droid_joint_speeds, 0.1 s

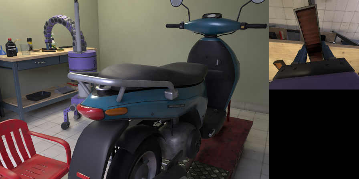R joints 38 15 -14 16 20 23 -20, 576 -211 977, -1 -1 -100, 10 99 -1, 49. Torso joints 74. Base. Camera -1230 2706 1306, 20 -94 -27, -98 -21 0

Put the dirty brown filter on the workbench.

[0.01, 0.01, 0.00, -0.01, -0.01, 0.01, 0.00, 0.58, 0.000, 0.195, -0.189, -0.07]
